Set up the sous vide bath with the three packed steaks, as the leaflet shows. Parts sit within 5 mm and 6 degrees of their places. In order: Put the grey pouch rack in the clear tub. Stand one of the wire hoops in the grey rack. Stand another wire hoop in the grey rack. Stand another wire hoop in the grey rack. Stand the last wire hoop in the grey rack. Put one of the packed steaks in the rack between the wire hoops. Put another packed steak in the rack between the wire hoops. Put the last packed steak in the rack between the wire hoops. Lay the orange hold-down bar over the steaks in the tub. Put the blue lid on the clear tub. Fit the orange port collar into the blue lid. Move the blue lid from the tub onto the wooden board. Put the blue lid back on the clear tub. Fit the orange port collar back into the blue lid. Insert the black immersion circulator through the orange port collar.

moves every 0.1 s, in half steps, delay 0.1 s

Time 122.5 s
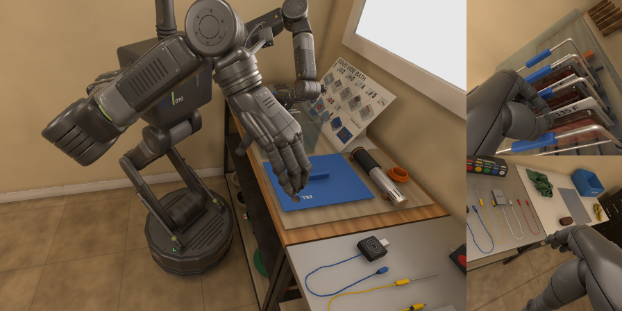C542 R520574327499600500579501438096t515488623i521606624m504606625r487607622l472604602e437571342 L562647493491598519541521411000t515459623i517448625m506456571r490460563l479461557e562556516

Lt503481492i504521490m500500497l500500498
Lt503486495i503516493m500500497r500500497l500500498
Lm500500497l500499498
Lt503485494m500500497r500499497l500499498
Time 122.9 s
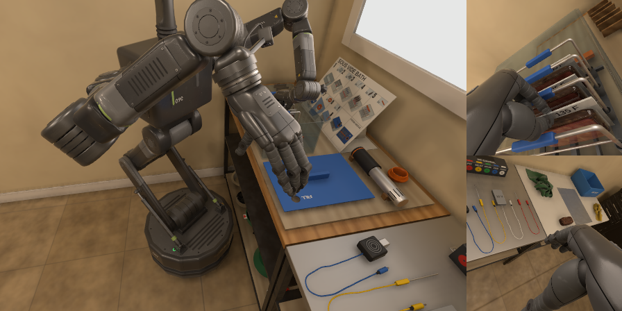C542 R520574327499600500579500438096t515488623i521606624m504606625r487607622l472604602e437571342 L562647493491598520541521411000t515460624i517447625m506456567r490460560l479461554e562556516

L498494501497500499500
L496490500m500500497r500499498l500499498
L493486499497500497500t503484494m500499498r500499498
L493486499495500498500t504480491i504520490m500499498l500499499
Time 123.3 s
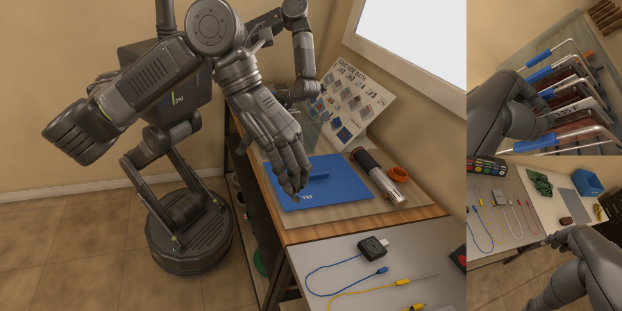C542 R520574327499600500579500438096t515488623i521606624m504606625r487607622l472604602e437571342 L561646493492598518541520411000t515460624i517447625m506456564r490459557l478459552e562555517

L493486499495502498500t504476489i505524488r500499499
L493484499495502498500t505472487i506527485r499498499l500499500
L493486499t505469484i506530482
L493488499495500498500t506466481i507533479
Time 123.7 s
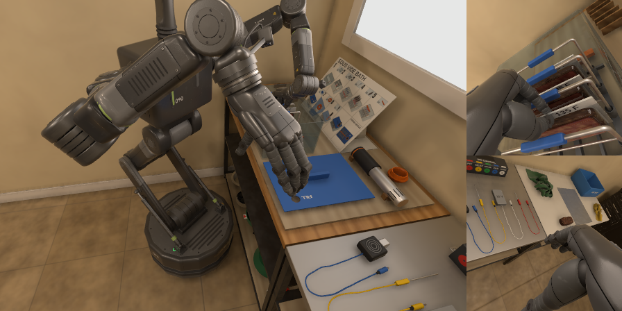C542 R520574327499600500579500438096t515488623i521606624m504606625r487607622l472604602e437571342 L560644493494599515540516410000t515459624i517448625m506455563r490457556l478458551e561554519

L492488497495500498500
L492488497495500498500
L493488499495500498500i507534478
L493490499495500498500e498502516
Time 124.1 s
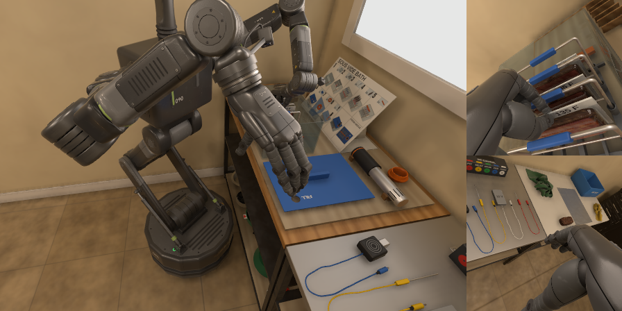C542 R520574327499600500578500438096t515488623i521606624m504606625r487607622l472604602e437571342 L559643492495599512541513409000t515458623i517448625m506455563r489457556l478458551e560552521

L493492499
hold
L498496501
hold
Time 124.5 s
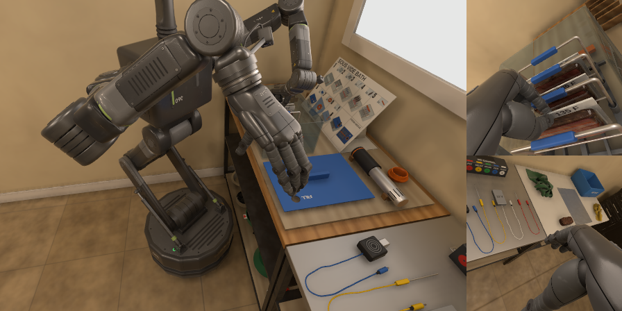C542 R520574327499600500579500438096t515488623i521606624m504606625r487607622l472604602e437571342 L559642492495599510541511409000t515458623i517448625m506455563r489457556l478458551e559553524

hold
L499502503503500501500
L497510503
L499514503504500500500
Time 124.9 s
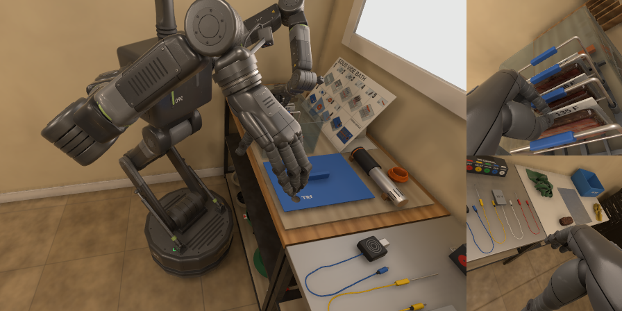C542 R520574327499600500579500438096t515488623i521606624m504606625r487607622l472604602e437571342 L559643492495599511541512409000t515459623i517448625m506455563r489457556l478458551e560553523

L498514501503500501500
L498512501
L498512501
Lt507466481i507533479
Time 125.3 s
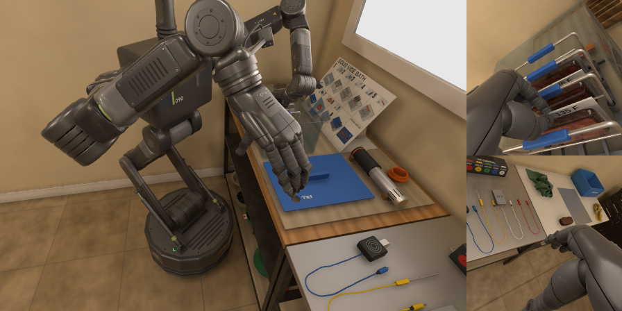C542 R520574327499600500578500438096t515488623i521606624m504606625r487607622l472604602e437571342 L559646492494599512540513410000t515459623i517448625m506455563r489457556l478458551e561554521

L498500501
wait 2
L498500501t504482492i503518491
Lt500501500i500501500
Li500499500
Lt500501500i499499500
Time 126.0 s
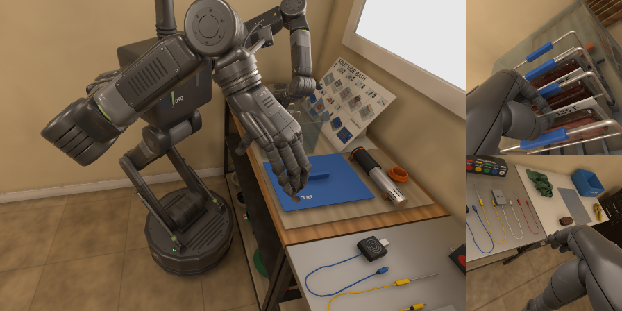C542 R520574327499600500578500438096t515488623i521606624m504606625r487607622l472604602e436571342 L559647492494599512540513410000t515459623i518447625m506455563r489457556l478458551e561555520

Lt500501500i500499500
hold
Li500500499
Lt500501500
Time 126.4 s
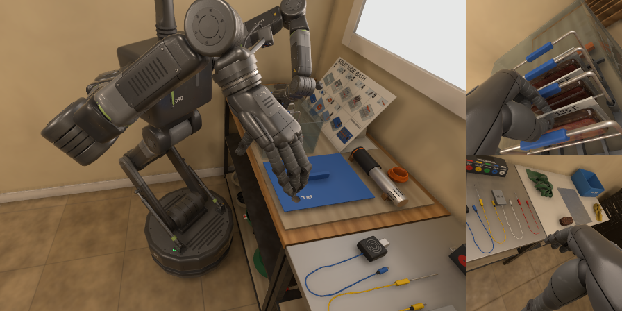C542 R520574327499600500579500438096t515488623i521606624m504606625r487607622l472604602e437571342 L559647492494599512540513410000t515460623i517445626m506455563r489457556l478458551e561555520

L498488501
L498470501
L498450501t500501500
L496436502
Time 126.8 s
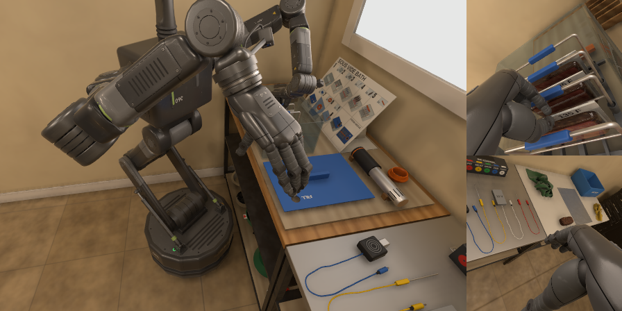C542 R520575327499600500579501438096t515488623i521606624m504606625r487607622l472604602e437571342 L559643492494599512540513409000t514462624i517445625m506455563r489457556l478458551e560554521

L485430500i499499500m500500502r500500503l500500502
L468428496t500501501i499499501m500501507r500502506l501502505
L458426494i499498501m500501505r501504505l501503505
L458424492t501501501m500501507r500502505l501502505
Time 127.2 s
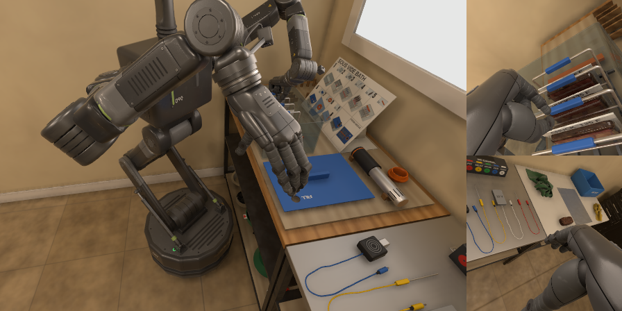C542 R520574327499600500578500438096t515488623i521606624m504606625r487607622l472604602e436571342 L555630491495599512540513409000t514462624i516444625m507456567r490458560l478459554e556547525

L479436496m500500505r500499503l500500503
L510456504m500500505r500499503l500500502e490494513
L534478510r500500502l500500502e501508513
L541496511e506514508
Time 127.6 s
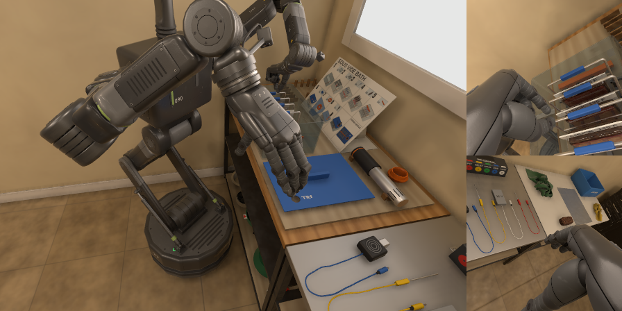C542 R520574327500600500578500438096t515488623i521606624m504606625r487607622l472604602e437571342 L553618491495599512540513409000t515463625i516443626m507456573r490459564l478460558e551542528

L534504508r500501501
hold
Lr500500501
hold
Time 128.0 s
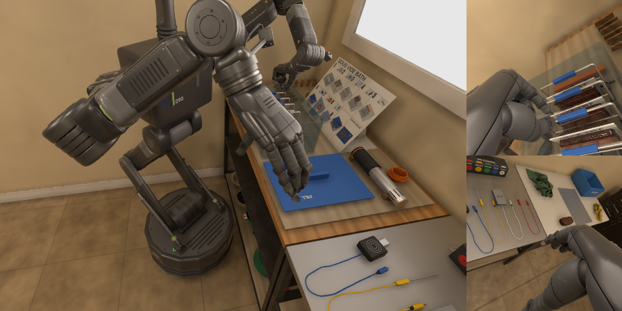C542 R520574327499600500579501438096t515488623i521606624m504606625r487607622l472604602e437571342 L559619492494599512540513410000t515463625i516443626m507456574r490460565l478461559e552544529

hold
B500499501
B500494509
B500485525
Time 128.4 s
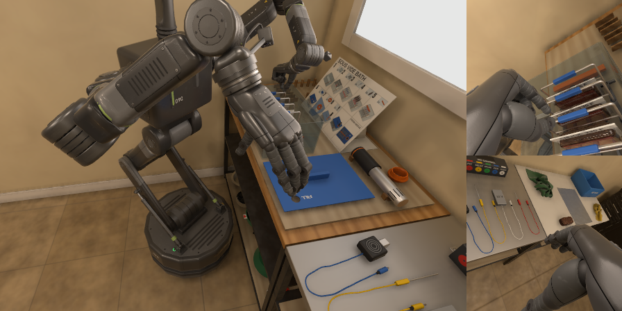C542 R520574327499600500579500438096t515488623i521606624m504606625r487607622l472604602e437571342 L558619492494599512541513410000t515463625i516443626m507456574r490459566l478461559e552544529

B500474542
B501466554
L493494494 B502461562
B502459564
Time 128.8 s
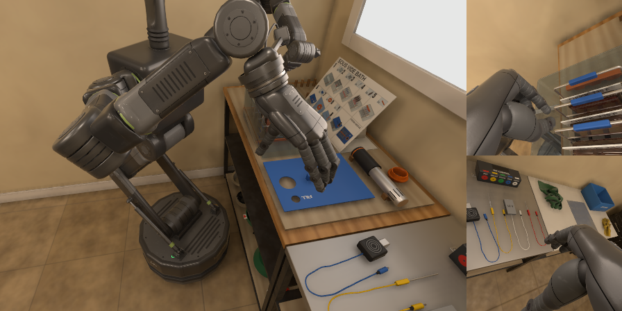C542 R531574328500600500586500450096t515488623i521606624m504606625r487607622l472604602e445571333 L547619497493599511553513416000t515463625i516443626m507456574r490459566l478461559e538544532

B501460563
B501466554
B501474543
B501484527
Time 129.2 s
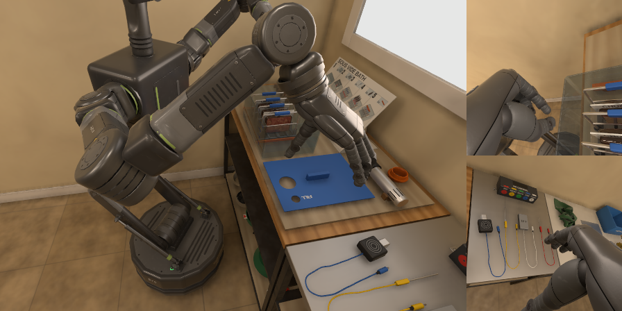C542 R546575331500600500594500466096t515488623i521606624m504606625r487607622l472604602e461571321 L530619500491599510567513427000t515463625i516443626m507456574r490459566l478461559e515544534

hold
hold
hold
hold
